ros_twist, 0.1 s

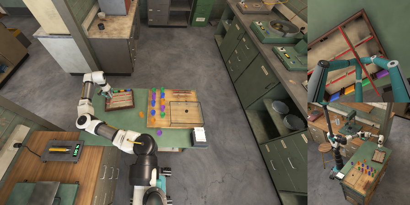R 408 -719 87, 1 -6 -100, 65 -76 5, 0, tips 0 -4 199, 7 5 199, -4 3 199. Base. Head -88 58. Camera -15 -80 1050, 2 -52 -85, -100 -3 0

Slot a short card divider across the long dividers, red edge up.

twist: {linear: {x: -0.002, y: -0.001, z: -0.004}, angular: {x: 0.00, y: 0.00, z: 0.00}}
gripper: {position: 0.016}
thumb: {thumb_x: 0.000, thumb_y: 0.000, thumb_z: 0.000}
index: {index_x: 0.000, index_y: 0.000, index_z: 0.000}
middle: {middle_x: 0.000, middle_y: 0.000, middle_z: 0.000}
cmd_vel: {linear: {x: 0.000, y: 0.000}, angular: {z: 0.00}}
head: {pan: 0.00, tilt: 0.00}
